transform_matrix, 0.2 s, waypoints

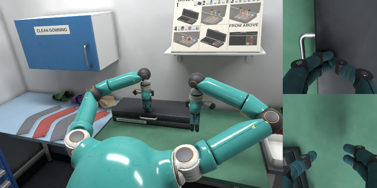R 395 -232 133, 9 0 -100, -100 1 -9, 49, tips 0 -34 146, 12 33 147, -12 33 147. L 554 55 99, 12 -1 -99, 99 -1 12, 0, tips 0 6 144, 12 -2 145, -12 -3 145. Base. Camera -465 -302 698, 85 33 -42, 33 -94 -8
right matrix: -0.005 -0.996 0.094 0.395 -1.000 0.005 0.002 -0.232 -0.002 -0.094 -0.996 0.133; gripper: 0.049; thumb: 0.000 -0.034 0.146; index: 0.012 0.033 0.147; middle: -0.012 0.033 0.147
left matrix: 0.007 0.993 0.115 0.554 1.000 -0.006 -0.011 0.055 -0.010 0.115 -0.993 0.099; gripper: 0.000; thumb: 0.000 0.006 0.144; index: 0.012 -0.002 0.145; middle: -0.012 -0.003 0.145
base: 0.000 0.000 0.000

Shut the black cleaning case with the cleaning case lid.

right matrix: -0.005 -0.996 0.092 0.396 -1.000 0.005 0.002 -0.232 -0.002 -0.092 -0.996 0.133; gripper: 0.050
left matrix: 0.007 0.994 0.109 0.556 1.000 -0.006 -0.010 0.055 -0.009 0.109 -0.994 0.089; thumb: 0.000 -0.007 0.137; index: 0.012 0.006 0.141; middle: -0.012 0.005 0.141
